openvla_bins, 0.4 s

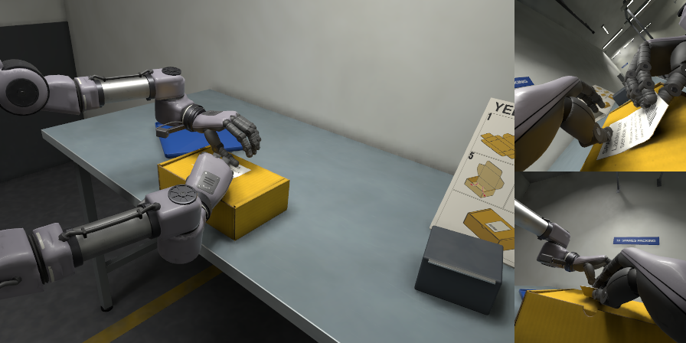R -111 -4 886, -7 -6 100, 43 -90 -2, 0, tips 15 39 124, 21 51 125, 5 51 125, -12 57 121, -28 49 109. L -36 -34 934, 58 81 4, -63 42 65, 38, tips 16 -22 124, 23 -76 125, 5 -76 125, -13 -76 122, -34 -76 110. Base. Camera 1317, 4 -88 -47

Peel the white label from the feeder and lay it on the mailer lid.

128 128 128 128 128 128 3 128 125 129 128 132 129 128 131 129 128 130 128 128 130 128 128 128 128 128 128 128 166 127 131 128 128 128 128 128 128 128 128 128 128 128 128 128 128 128 128
